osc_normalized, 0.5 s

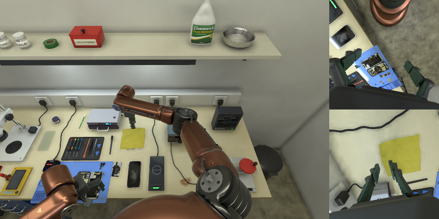R 679 -387 66, -1 0 -100, -75 67 0, 34. L 427 44 173, 0 0 -100, 0 100 0, 138. Camera 66 -55 990, 46 -46 -76, -71 -70 0

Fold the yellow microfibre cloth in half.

[0.018, 0.011, -0.099, -0.001, 0.002, 0.015, 0.63, 0.000, 0.000, 0.000, 0.000, 0.000, 0.000, -1.00]
